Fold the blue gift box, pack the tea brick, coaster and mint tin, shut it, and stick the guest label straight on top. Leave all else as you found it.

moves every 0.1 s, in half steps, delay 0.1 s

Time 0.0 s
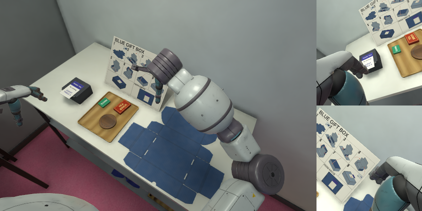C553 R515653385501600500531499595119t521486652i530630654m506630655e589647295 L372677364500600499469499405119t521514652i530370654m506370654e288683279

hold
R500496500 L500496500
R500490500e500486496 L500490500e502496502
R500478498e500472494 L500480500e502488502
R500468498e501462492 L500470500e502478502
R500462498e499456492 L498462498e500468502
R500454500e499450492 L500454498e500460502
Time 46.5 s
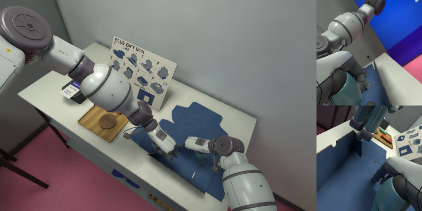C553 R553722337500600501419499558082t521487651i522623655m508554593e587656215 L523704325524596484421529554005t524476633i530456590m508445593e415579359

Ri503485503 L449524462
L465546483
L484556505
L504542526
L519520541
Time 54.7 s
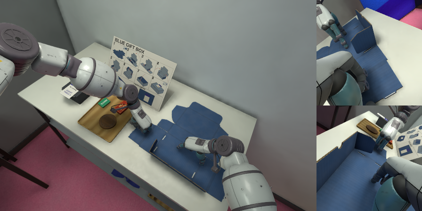C553 R553722337500600501419499558082t521486651i522622655m508554593e587657215 L490727372493600505417491556006t524477633i530456590m508445593e400593360

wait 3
L504506500
L506506496498500500500e492512499
L508506497498502498500e484520499
L508504497496502494500e476526498
L506498498491500487500e462534495
L504490500485500481500
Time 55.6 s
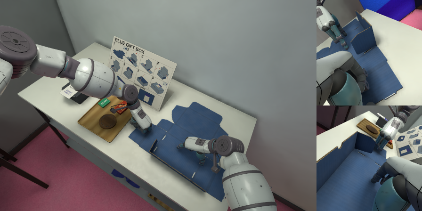C553 R553722337499600501419499558082t521486651i522622655m508554593e587657215 L491727371495600504418493556007t523478634i530456590m508445593e397596360

L502484502482500475500
L500482502480500471500
L500482502478500468500
L502480504478500468500
L504474502484500475500
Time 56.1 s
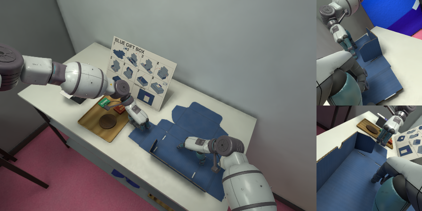C553 R553722337499600501419499558082t521486651i522622655m508554593e587657215 L491722371516598489419520555008t523479634i530456590m508445593e383608357

L510464499489500485500
L517454493494500494500
Ri503486503 L523450490
L527450486
L529452484
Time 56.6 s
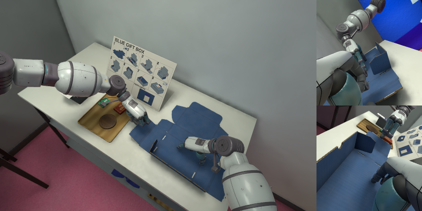C553 R553722337500600501419499558082t521486651i522622655m508554593e587657215 L493711369528594481422534553007t524478634i530456590m508445593e376610355

L531454486
L533458484
L537462481
L539464481
L544468479
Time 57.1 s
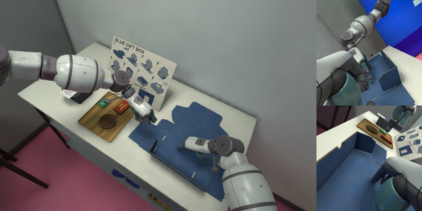C553 R553722337500600501419499558082t521486651i522622655m508554593e587657215 L501699364528594481422534553005t524476633i530456590m508445593e377603356

L546474477
L548484475
L550494473500500502500
L552506472502500504500
L552514472504500504500
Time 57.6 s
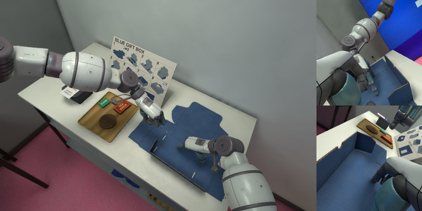C553 R553722337500600501419499558082t521486651i522622655m508554593e587657215 L511692357527594481422533553005t524476633i530456590m508445593e383599358

L552516472504500506500e552484508
L550510473504500506500e552478508
L535504484
hold
Rt499509502
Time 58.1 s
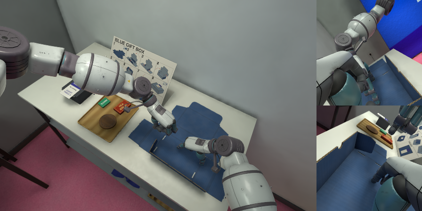C553 R553722337500600501419499558082t521486651i522623655m508554593e587657215 L523694349523596484421528554005t524476633i530456590m508445593e395595359

hold
hold
hold
hold
hold
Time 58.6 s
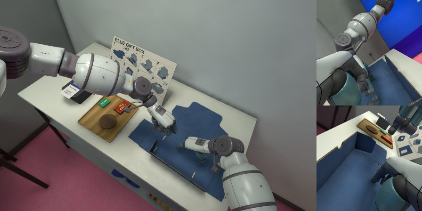C553 R553722337500600501419499558082t521486651i522623655m508554593e587657215 L523694349523596484421528554005t524476633i530456590m508445593e395595359

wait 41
L472524524505500508500
L443542544511500517500
L426552555513500521500
L426554555512500523500
L426554555512500523500
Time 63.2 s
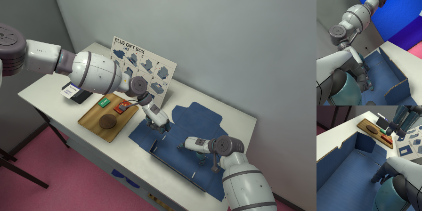C553 R553722337500600501419499558082t521486651i522622655m508554593e587657215 L512700356515598490419518556005t524476633i530456590m508445593e393592359

L428552555513500521500e490488499
L428552553513500521500e478510498
L432554549513500521500e478518496
L451556537509500517500
L474556522505500510500
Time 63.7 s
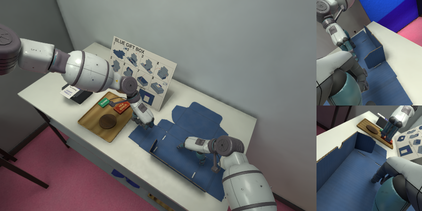C553 R553722337500600501419499558082t521486651i521622655m508554593e587657215 L492713370497600502417497556005t524476633i530456590m508445593e389592359

L491560509
L500556506
L504536504
L504516502
hold
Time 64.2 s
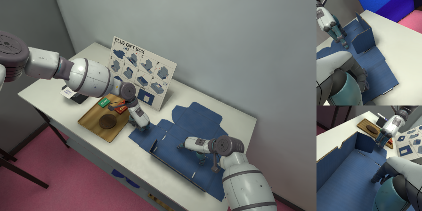C553 R553722337500600501419499558082t521486651i522622655m508554593e587657215 L488726372493600504418492556005t524476633i530456590m508445593e391599359

hold
hold
hold
hold
hold
L504504504
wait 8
L502506504
L502512504
L504516504
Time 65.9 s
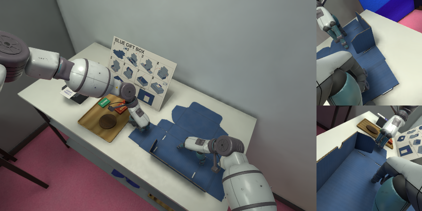C553 R553722337500600501419499558082t521486651i522622655m508554593e587657215 L488726372493600504418492556005t524476633i530456590m508445593e391599359

L504516502
L504516504
L502516504
L502502502
hold
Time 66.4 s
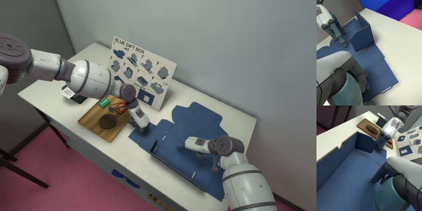C553 R553722337500600501419499558082t521486651i521622655m508554593e587657215 L488728372493600505418492556005t524476632i530456590m508445593e392600359

L504504504
hold
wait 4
L504504502
L508504501
L512504499
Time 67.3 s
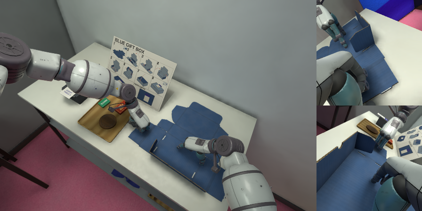C553 R553722337500600501419499558082t521486651i522622655m508554593e587657215 L488727372493600504418492556005t524476633i530456590m508445593e392600359

Rt500509502 L514506497
L514506497
L512506497500500500500
L512506497
L502504504
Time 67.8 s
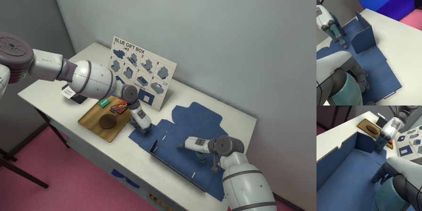C553 R553722337500600501418499558082t521486651i522622655m508554593e587657215 L490727371493600505418492556006t524477633i530456590m508445593e394600359

hold
L502506504
hold
hold
Rt499509502
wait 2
L506506500
L510506499500498502500
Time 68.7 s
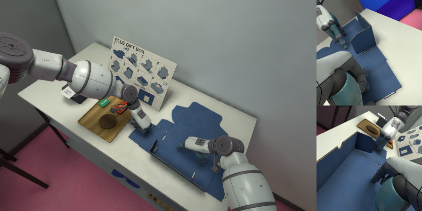C553 R553722337500600501418499558082t521486651i522622655m508554593e587657215 L490727371493600505418492556006t524477633i530456590m508445593e393600359

L512508497
Ri504486503 L512508497
L512508497
hold
hold
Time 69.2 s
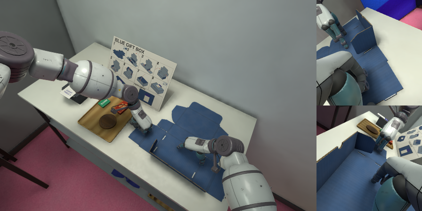C553 R553722337500600501418499558082t521486651i522622655m508554593e587657215 L491727371492600505417491555008t524479634i530456590m508445593e395599359

hold
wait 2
L508502499495500492500
L506494500489500485500
L504490502485500479500
L504484502484502475500
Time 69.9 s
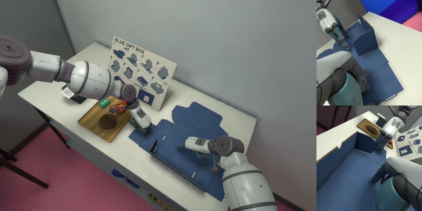C553 R553722337499600501419499558082t521486651i522622655m508554593e587657215 L491726371499600501417498556009t524480635i530456590m508445593e391602359

L502484502482500473500
L502484502480500471500
L502484502480500471500
L504486502482500473500
L506494502487500481500
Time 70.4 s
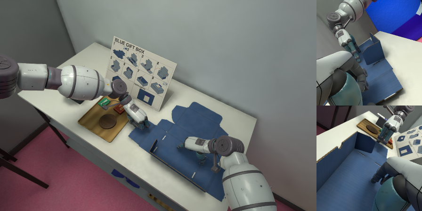C553 R553722337500600501419499558082t521486651i522622655m508554593e587657215 L491721370523596485420527554008t524479634i530456590m508445593e378614355

hold
hold
L506504500
Ri503486503
hold
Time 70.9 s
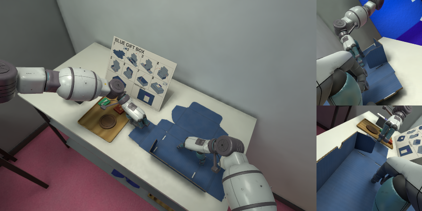C553 R553722337500600501419499558082t521486651i522622655m508554593e587657215 L492720370528594482422534552007t524478634i530456590m508445593e376618353

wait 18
Ri502486503
hold
hold
hold
Ri503487502
hold
Ri503488502
Ri503487503
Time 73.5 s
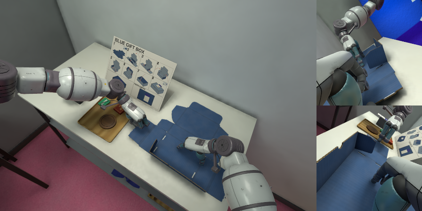C553 R553722337499600501418499558082t521486651i521622655m508554593e587657215 L492720370528594481422534552007t524478634i530456590m508445593e376618353

Ri503486503
hold
hold
hold
hold
Ri504486503
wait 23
L510488499
L512472497
L514462495
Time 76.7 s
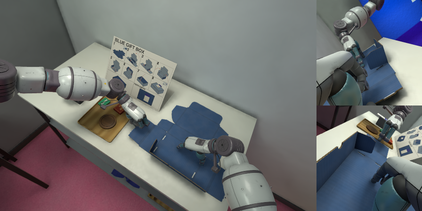C553 R553722337499600501419499558082t521486651i522622655m508554593e587657215 L492718370528594482422534552007t524478634i530456590m508445593e375618353

L516466495
L512478497
L508494501
hold
hold
hold
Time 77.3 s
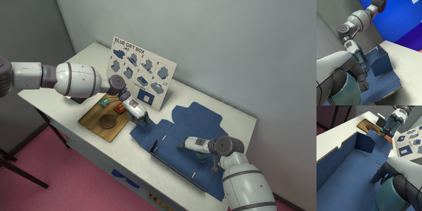C553 R553722337499600501419499558082t521486651i522622655m508554593e587657215 L494711369528594481422534552006t524477634i530456590m508445593e374614354

hold
L514488497
L521470491
L527460488
L527466490
Ri503486503 L521480493
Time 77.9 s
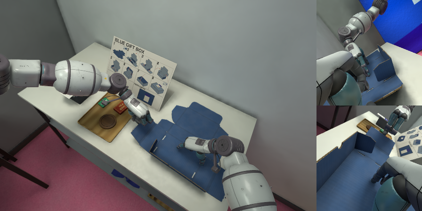C553 R553722337499600501419499558082t521486651i522622655m508554593e587657215 L496706367528594482422534552006t524477634i530456590m508445593e374611354

hold
hold
hold
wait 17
L518490495
L531474486
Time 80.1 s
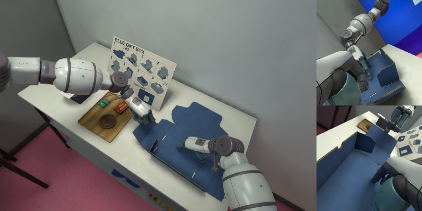C553 R553722337499600501419499558082t521486651i522622655m508554593e587657215 L498703366528594481422534552006t524477633i530456590m508445593e374609355

L542466479
L542470479
L544476477
L546480477e526482508
L546490475
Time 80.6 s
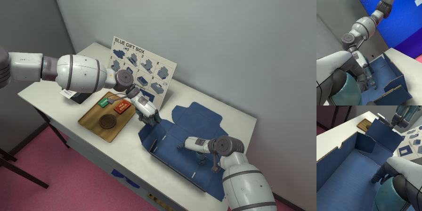C553 R553722337500600501418499558082t521486651i522622655m508554593e587657215 L506694360528594482422533552006t524477633i530456590m508445593e377605356

L548496475500500502500
L548510473502500504500
L550512475504500506500
L552512476504500506500
L548506477504500506500
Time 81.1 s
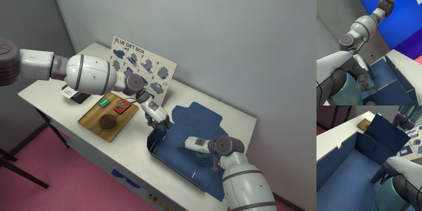C553 R553722337499600501419499558082t521486651i522622655m508554593e587657215 L517693353525595483421531553006t524477633i530456590m508445593e387602358

L531506484
hold
hold
L502504506500500500500
L504506504
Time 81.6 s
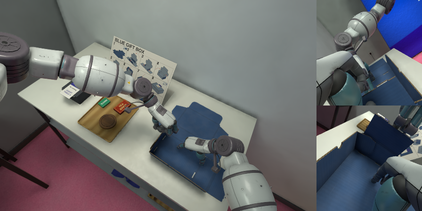C553 R553722337500600501418499558082t521486651i522622655m508554593e587656215 L523694349523596485420527554006t524477633i530456590m508445593e393599359

hold
L500506506
L474508522
L449514540498500498500
L434522549496500496500
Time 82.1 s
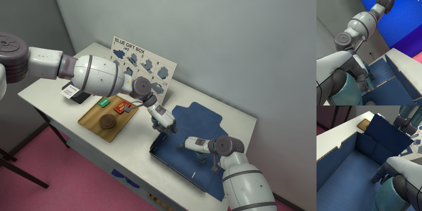C553 R553722337500600501419499558082t521486651i522622655m508554593e587656215 L521694350523596485420527554006t524477633i530456590m508445593e391599359

L432530549494500494500
L436536548
L439540546496500498500
L443534544502500504500
L447528546505500510500
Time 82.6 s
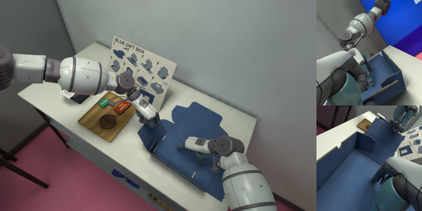C553 R553722337500600501418499558082t521486651i522622655m508554593e587656215 L504700362527595482421532553005t524476633i530456590m508445593e378607356

L472516554509500515500
L502514562509500517500
L541516573511500519500e583480520
Rt500509502 L565526577511500519500e611488520
L577534570511500519500
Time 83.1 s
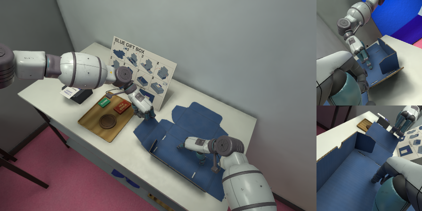C553 R553722337500600501418499558082t521486651i521622655m508554593e587657215 L499705376516598489419520555005t524476633i530456590m508445593e383604357

L576542554513500521500
L575560517514500523500
L571572485516498525500
L556578474515498519500
L537570483511500513500
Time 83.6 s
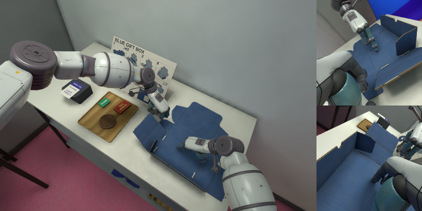C553 R553722337500600501418499558082t521486651i522622655m508554593e587656215 L516717385498600500417499556005t524476633i530456590m508445593e413605358

L516554495
L506536500
L502516504
hold
Rt499509502
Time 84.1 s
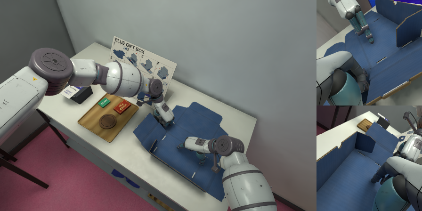C553 R553722337500600501418499558082t521486651i522622655m508554593e587656215 L520727383493600505417491556005t524476633i530456590m508445593e422609357

hold
hold
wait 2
L502506504
hold
hold
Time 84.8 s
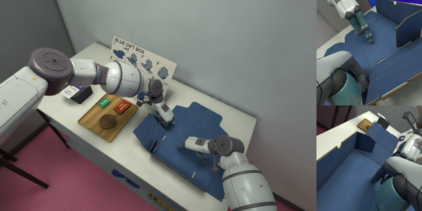C553 R553722337500600501418499558082t521486651i522622655m508554593e587656215 L520727383493600505417491556005t524476633i530456590m508445593e422609357

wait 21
Rt499509502
hold
hold
hold
hold
hold
hold
hold
hold
hold
L504508504
L504512504
L502516504
L502504502
Ri503486503
hold
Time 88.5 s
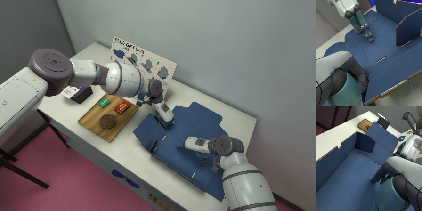C553 R553722337500600501418499558082t521486651i522622655m508554593e587656215 L520728383493600505417491555005t524476633i530456590m508445593e422610356

hold
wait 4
L504506502
L508506499
L512506497
L514506497
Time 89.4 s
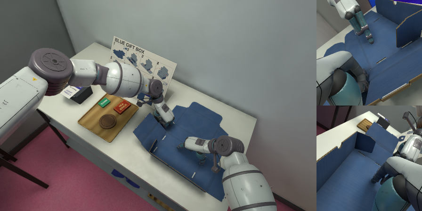C553 R553722337500600501418499558082t521486651i522622655m508554593e587656215 L520727382493600505417491556005t524476633i530456590m508445593e422610357

L514506499
L514506497
L514506497
L504504504
L500506504
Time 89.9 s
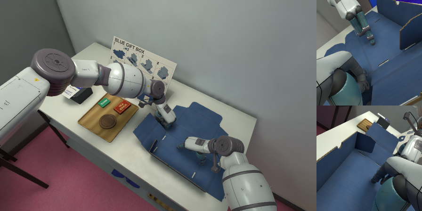C553 R553722337500600501418499558082t521486651i522622655m508554593e587656215 L522727381493600505417491555007t524478634i530456590m508445593e424610356

hold
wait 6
L506508502
L510508501
L512508499498502500500
L512506497496502498500
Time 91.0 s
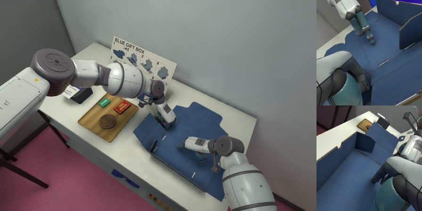C553 R553722337500600501418499558082t521486651i521622655m508554593e587656215 L522727381493600505417491555006t524477633i530456590m508445593e424610356

Rt500509502 L510500499493502489500
L506494500487502481500
L504486502482500475500
L504482504478500470500
L504482504476500466500
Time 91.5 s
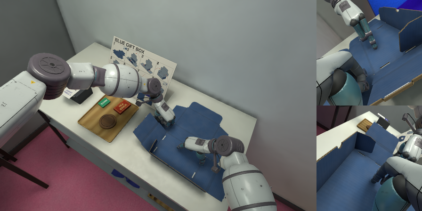C553 R553722337499600501418499558082t521486651i522622655m508554593e587657215 L523725381504600497418505556008t525479635i530456590m508445593e418615356

L504482502476500466500
L510476499482500475500
L519466493489500485500
L531460484495500492500
L542462479
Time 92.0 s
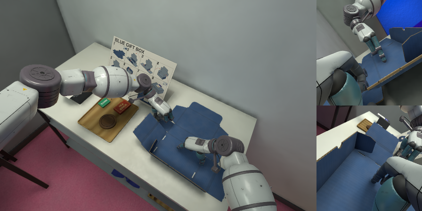C553 R553722337499600501418499558082t521486651i522622655m508554593e587657215 L524717380527595482422532553007t525478634i530456590m508445593e409624355

L548474473500502502500
L554488470502502504500
L559506466505500510500
L556516468509500517500
L556524468516500525500
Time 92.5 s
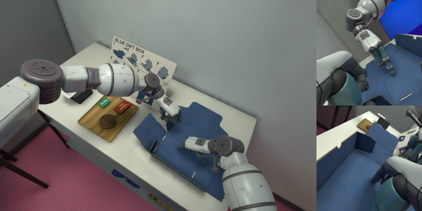C553 R553722337500600501418499558082t521486651i521622655m508554593e587656215 L535711373524596483421530554006t524477633i530456590m508445593e414619356

L552534470520500529500
L550540471518500529500
L546546475514500525500
L539550481509500515500
L531550486
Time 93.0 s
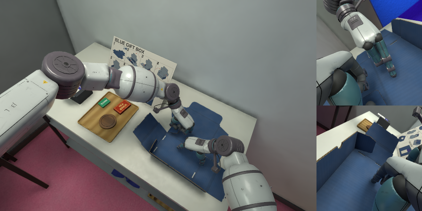C553 R553722337500600501418499558082t521486651i521622655m508554593e587656215 L547720364501600499418501557006t524477633i530456590m508445593e437610353

L517536493
hold
hold
Ri504486503 L504510502
hold
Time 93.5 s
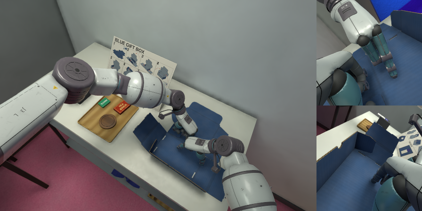C553 R553722337500600501418499558082t521486651i521622655m508554593e587656215 L550724363500600500417500556005t524477633i530456590m508445593e440613352

hold
R509516489t500512504i502489503 L495486508t500490501i501495515
R519486485t500513503i500493501 L487464509t500488502i498467541
R531462488t502514502i500492500 L479446507t500489499i498465540e469444518
R537448493t501509499i499494498 L475444490500498500500t500498499i496467525e467442514
R545460491498498498500t500506499i499495498 L470454474t500508500i495475509
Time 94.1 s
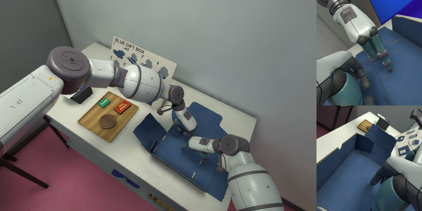C553 R558717336500600500418500557063t521501654i522613656m508554593e590655213 L547716364500600500417500556008t524465634i529427630m508445593e436606355

R557482492t500507499i499493499 L468464466498496500500t499513505i495481508
R568498497496498498500t500508499i500491497 L470472464t497515511i495484512
R574506499494498496500t501509496i501490492 L472478464500498500500t496513515i497491514
R572508499t501510489i502490486 L475490456502498500500t498510513i498490514
R566510499496500496500t503512483i503491484 L475498450502498498500t501511509i499492509
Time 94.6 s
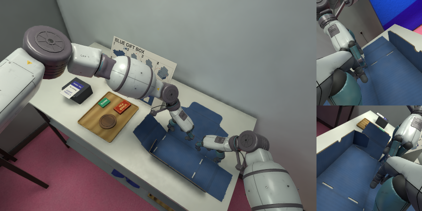C553 R574712335503600498417504556044t522513651i522600649m508554593e593649213 L539706356501600501416500554040t521483646i522401648m508445593e426592358

R550512498t502508485i501497492 L476506444502500498500t502507505i499493505
R534516498496500496500t501505490i501497494e501492510 L478512446502500498500t503505502i500497501
R524520500e501494508 L483520457504502498500
R518522499 L488524469502500498500
R514522499t501500499 L493528479500500498500t497500500
